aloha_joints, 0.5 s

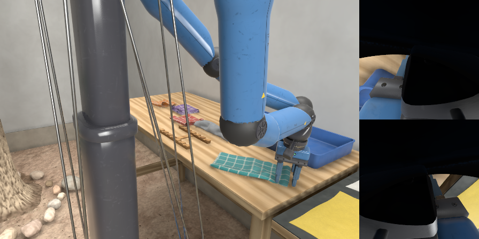R joints -10 0 88 3 -88 -25, 421 -140 14, -2 5 -100, 58 -82 -6, 41. L joints -36 36 34 -1 -74 -110, 502 -83 14, -4 5 -100, -57 82 6, 40. Torso joints 786. Base. Camera -290 -582 478, 52 79 -32, 84 -54 1
[-0.621, 0.634, 0.590, -0.012, -1.287, -1.912, 0.43, -0.183, -0.001, 1.529, 0.055, -1.543, -0.433, 0.44, 0.786, 0.000, 0.000, 0.000]

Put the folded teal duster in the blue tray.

[-0.616, 0.621, 0.608, -0.010, -1.309, -1.918, 0.18, -0.191, -0.002, 1.526, 0.074, -1.546, -0.426, 0.19, 0.786, 0.000, 0.000, 0.000]
